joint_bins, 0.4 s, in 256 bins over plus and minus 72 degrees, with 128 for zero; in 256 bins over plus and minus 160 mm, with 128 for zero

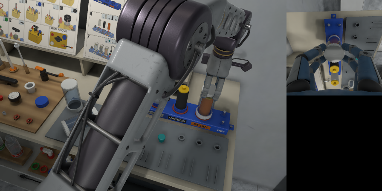R joints 17 43 74 0 63 162, 930 -198 163, 0 1 -100, -100 -1 0, 39, tips 19 -28 146, 18 27 146, -18 29 146, -18 -29 147. Torso joints 392. Camera 287 -162 748, 66 21 -72, 32 -95 2

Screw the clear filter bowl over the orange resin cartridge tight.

128 128 128 128 128 125 84 128 123 128 128 135 129 128 136 130 128 121 129 128
